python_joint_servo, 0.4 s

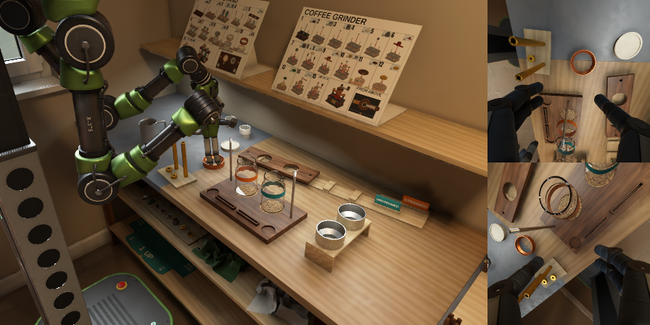R joints 24 -12 139 48 -96 125, 409 -254 1018, 22 10 -97, -65 -73 -22, 77, tips 0 -47 146, 12 46 146, -12 46 146. L joints -36 22 104 -16 -93 -152, 520 -79 1032, -7 -6 -100, 99 -7 -7, 77, tips 0 48 145, 12 -46 146, -12 -46 146. Torso joints 678. Base. Camera -253 -1091 1623, 59 62 -52, 73 -68 0
right.servo_j([0.424, -0.213, 2.426, 0.830, -1.680, 2.184])
right.gripper.move(0.077)
right.move_thumb(0.000, -0.047, 0.146)
right.move_index(0.012, 0.046, 0.146)
right.move_middle(-0.012, 0.046, 0.146)
left.servo_j([-0.631, 0.391, 1.817, -0.275, -1.628, -2.655])
left.gripper.move(0.077)
left.move_thumb(0.000, 0.048, 0.145)
left.move_index(0.012, -0.046, 0.146)
left.move_middle(-0.012, -0.046, 0.146)
torso.move(0.678)
base.move(0.000, 0.000, 0.000)

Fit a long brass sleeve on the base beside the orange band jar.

right.servo_j([0.306, -0.198, 2.444, 0.701, -1.562, 2.191])
right.move_index(0.012, 0.047, 0.146)
right.move_middle(-0.012, 0.047, 0.146)
left.servo_j([-0.701, 0.106, 2.143, -0.431, -1.679, -2.606])
left.gripper.move(0.078)
left.move_index(0.012, -0.047, 0.146)
